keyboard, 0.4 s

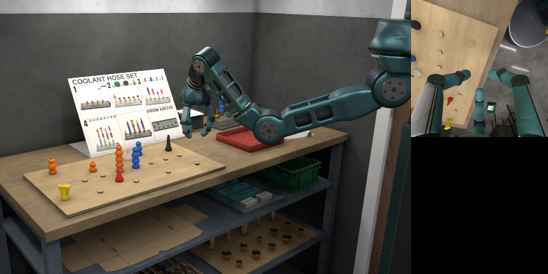R -27 400 1291, 0 100 0, 46 0 -89, 40, tips 0 -28 152, 24 14 153, -25 14 152. Base. Camera 548, 1 31 95, 100 -2 0

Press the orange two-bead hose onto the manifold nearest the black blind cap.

B 74 0 -0.1
